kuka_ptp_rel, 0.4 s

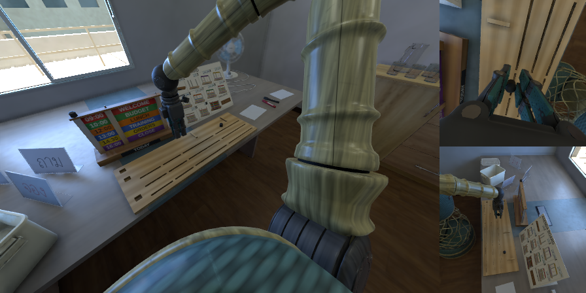R joints 151 28 24 116 -45 -54 129, 646 -210 135, 0 0 -100, -100 -3 0, 20. Torso joints 443. Camera 117 -49 545, 58 -43 -69, -59 -81 0

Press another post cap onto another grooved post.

PTP_REL {A1 -2.17, A2 -5.00, A3 6.21, A4 -9.04, A5 5.66, A6 -6.14, A7 -0.81}
GRIP(0.0)
